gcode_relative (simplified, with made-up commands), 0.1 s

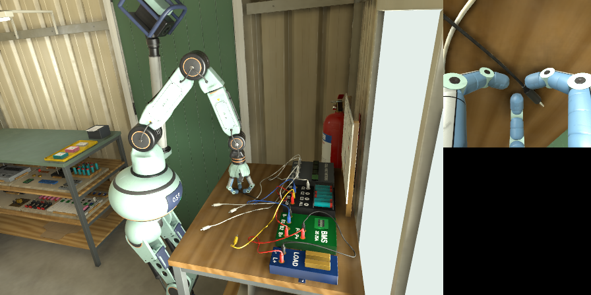R 365 80 2, -1 1 -100, -99 16 1, 23, tips 0 -20 133, 17 10 133, -17 10 132. Base. Camera 714 -1019 711, -33 86 -39, 94 32 -9

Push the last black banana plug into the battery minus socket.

G91 G1 X0.1 Y0.0 Z-0.3 A0.0 B0.0 C0.0 S23.6
